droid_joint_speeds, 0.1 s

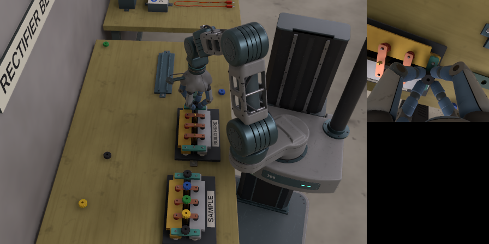R joints 40 96 13 119 0 48 54, -50 -336 68, 0 0 -100, -98 18 0, 21, tips 0 -19 157, 20 0 157, 0 21 157, -20 0 157. Torso joints 587. Base. Camera 959 -83 1122, -64 -19 -75, -29 96 1

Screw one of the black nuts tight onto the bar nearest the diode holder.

[0.10, -0.11, 0.02, -0.02, 0.05, 0.09, 2.06, 0.96, 0.000, 0.000, 0.000, 0.000, 0.000, 0.000, 0.000, 0.000, 0.000, 0.000, 0.000, 0.000, 0.000, 0.000, 0.000, 0.00]
